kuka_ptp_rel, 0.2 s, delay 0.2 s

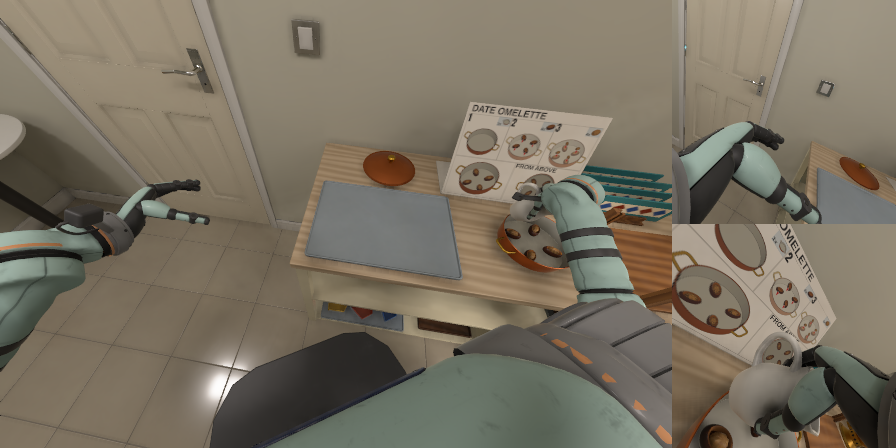R joints -11 48 36 94 38 -78 58, 309 -732 121, 2 -27 -96, 52 -82 24, 62, tips 12 2 105, 20 78 107, 6 76 105. L joints 27 52 -18 133 63 -61 110, 452 106 287, 13 -88 -45, -99 -16 3, 81, tips 13 10 103, 18 -89 104, 3 -89 105. Torso joints 267. Base. Camera 116 -29 604, 54 -22 -81, -34 -94 3

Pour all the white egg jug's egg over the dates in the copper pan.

R: PTP_REL {A1 -0.03, A2 0.07, A3 0.06, A4 -0.36, A5 0.01, A6 0.39, A7 -0.29}
R: GRIP(47.2)
